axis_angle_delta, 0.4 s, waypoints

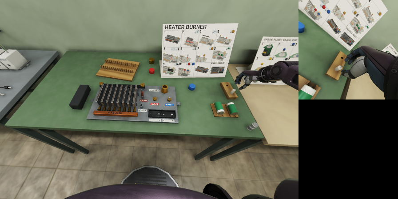R 571 -442 91, 0 0 -100, 100 2 0, 25, tips 13 20 105, 20 58 105, 5 58 105, -9 34 56, -18 33 50. Base. Camera 125 1 535, 59 4 -81, 6 -100 0

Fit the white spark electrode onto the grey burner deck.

position: 0.0 0.1 -4.6; rotation: 0.62 -0.13 -0.78 0.7; gripper: 2.5; thumb: 0.0 0.0 0.0; index: 0.0 0.0 0.0; middle: 0.0 0.0 0.0; ring: 0.0 0.1 0.0; little: 0.0 0.0 0.0
base: 0.0 0.0 0.0
